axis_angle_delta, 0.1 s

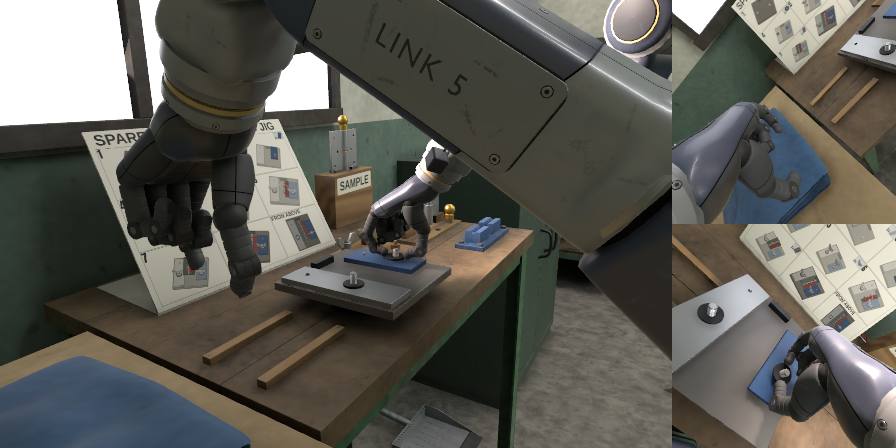R 425 -74 50, -1 0 -100, 100 -6 -1, 14, tips 18 26 107, 17 65 108, 6 45 62, -10 42 56, -22 41 51. L 452 343 172, 0 0 -100, -88 47 0, 41, tips 15 -9 117, 15 -85 118, 6 -44 74, -10 -40 66, -21 -39 59. Base. Camera 235 624 296, 37 -89 -25, -93 -38 -4

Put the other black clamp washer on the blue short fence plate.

right position: 0.0 0.0 -0.4; rotation: -0.21 -0.86 -0.47 0.1; gripper: 0.0; thumb: 0.0 0.6 -0.3; index: 0.1 -0.8 -0.4; middle: 0.0 0.0 0.0; ring: 0.0 0.0 0.0; little: 0.1 -0.1 0.1
left position: 0.0 0.0 0.0; thumb: 0.0 0.0 0.0; index: 0.0 0.0 0.0; middle: 0.0 0.0 0.0; ring: 0.0 0.0 -0.1; little: 0.0 0.0 0.0
base: 0.0 0.0 0.0
